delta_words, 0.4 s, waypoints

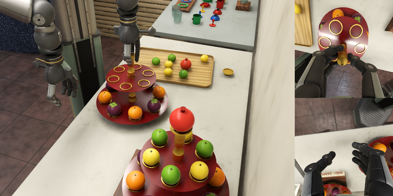R -298 600 744, 0 100 1, 37 -1 93, 44, tips 0 -31 145, 23 29 146, 0 30 146, -23 29 146. L -66 538 900, 1 100 0, -14 0 -99, 20, tips 0 16 144, 23 -9 145, 0 -21 147, -23 -11 145. Base. Camera 1585, 0 63 78, 100 0 0

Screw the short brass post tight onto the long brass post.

R right 0 tipaway 0 open 1t500500500i500500500m500500500r500500500 L left 5 down 1 away 3 tipaway 1 cw 52 close 15t500490496i500500500m500510497r500501500 B500499500
